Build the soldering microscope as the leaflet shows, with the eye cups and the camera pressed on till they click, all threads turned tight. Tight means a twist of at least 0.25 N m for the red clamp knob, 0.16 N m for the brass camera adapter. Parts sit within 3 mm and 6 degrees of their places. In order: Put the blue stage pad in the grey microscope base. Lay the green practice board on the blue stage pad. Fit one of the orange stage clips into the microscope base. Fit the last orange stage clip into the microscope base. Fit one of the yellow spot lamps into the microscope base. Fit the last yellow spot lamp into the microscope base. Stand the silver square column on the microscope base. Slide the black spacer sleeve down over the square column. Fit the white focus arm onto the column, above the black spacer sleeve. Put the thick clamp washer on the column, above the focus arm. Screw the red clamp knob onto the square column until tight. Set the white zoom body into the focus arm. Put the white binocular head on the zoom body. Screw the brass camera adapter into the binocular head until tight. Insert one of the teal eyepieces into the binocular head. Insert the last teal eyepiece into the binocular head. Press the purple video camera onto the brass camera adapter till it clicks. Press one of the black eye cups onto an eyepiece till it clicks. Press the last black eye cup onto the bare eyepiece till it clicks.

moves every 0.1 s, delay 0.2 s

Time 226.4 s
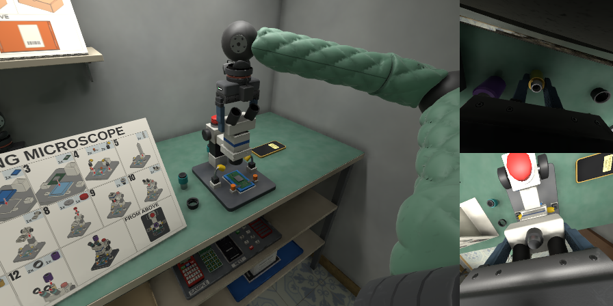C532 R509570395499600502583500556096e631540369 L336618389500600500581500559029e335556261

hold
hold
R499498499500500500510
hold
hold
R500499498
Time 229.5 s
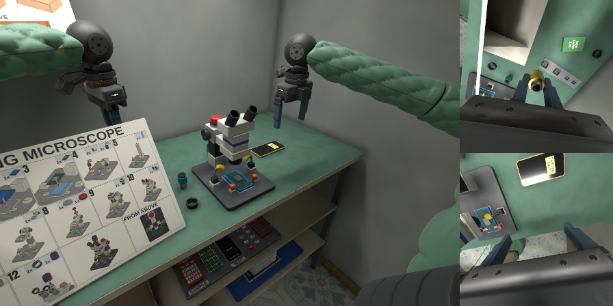C532 R553580417500600500583500556106e655556349 L431568383499600501421499562029e357520280

R500522498 L558476513501477500500
R500513498 L558477511501477499500
R499506498 L560477509501476499500
L558477507500477500500
L559479505500476500500
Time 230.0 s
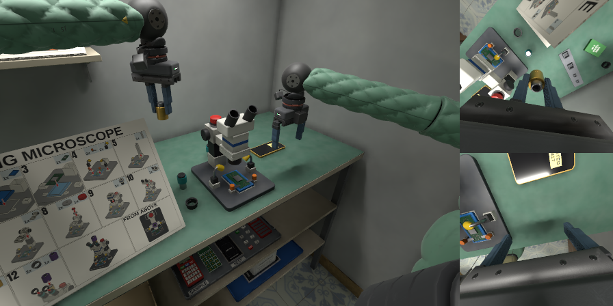C532 R553596417500600500583500556106e657559346 L461557393499600501403499523029e380508294

L560481504501475499500
L558485503501474499500
L553489502501473500500
L541498500501474500500
L527506500501477499500
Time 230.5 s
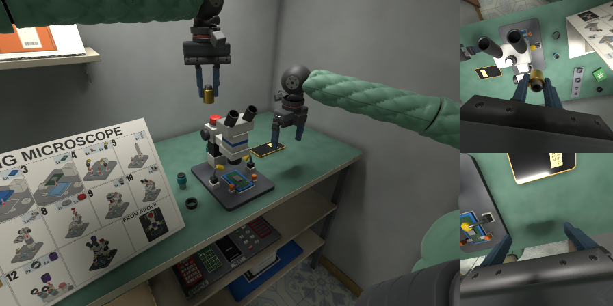C532 R553597417500600500583500556106e656559346 L493548396499600501403500477029e405498303

L513509499501484499500
L505508499500490500500
L501504498500495500500
L500501498
hold
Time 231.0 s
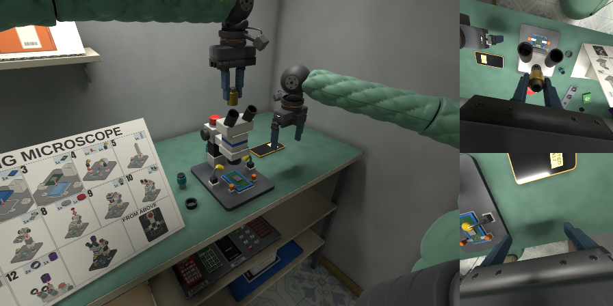C532 R553597417500600500583500556106e656559346 L506550397499600502416500446029e416496306

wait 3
L499498498
hold
L499498498
hold
hold
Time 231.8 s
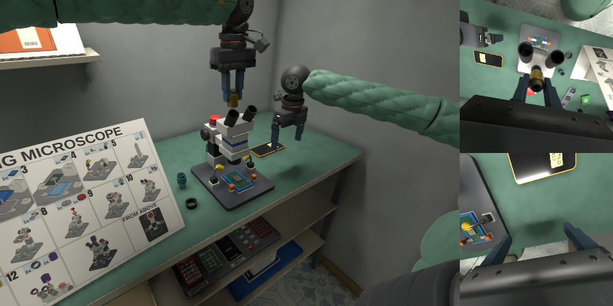C532 R553597417500600500583500556106e656559346 L506551397499600502417500444029e416496306

hold
L500500498
L501502498
L500503498500499500500
L500503498
L500503499e508505505
L500503499
